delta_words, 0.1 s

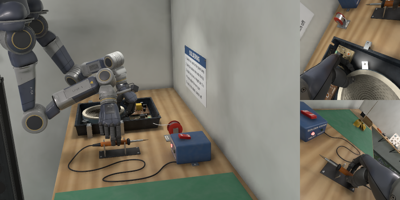R -150 538 1220, 0 100 0, 14 0 -99, 10, tips 15 35 125, 21 60 123, 4 60 122, -10 41 66, -22 39 60. L -152 538 1517, -36 92 14, -86 -38 34, 11, tips 15 -32 125, 24 -58 125, 7 -59 126, -10 -38 58, -22 -42 51. Base. Camera 584, -2 30 95, 100 5 0

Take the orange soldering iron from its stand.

R right 0 tipaway 0 close 10t502523492i499491496m500491496r500501500l500500499 L left 1 tipaway 0 open 4t500501500i500497500m500497500r500499499l500500500 B500500500
